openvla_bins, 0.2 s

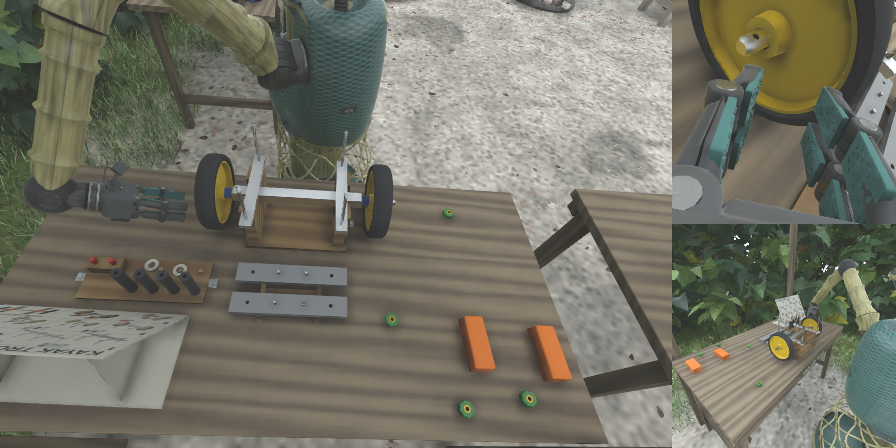R -393 -45 782, 80 8 60, 46 55 -69, 41. Base. Camera 768, 8 -57 -82

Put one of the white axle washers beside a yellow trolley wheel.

129 145 118 100 80 121 94 128 128 128
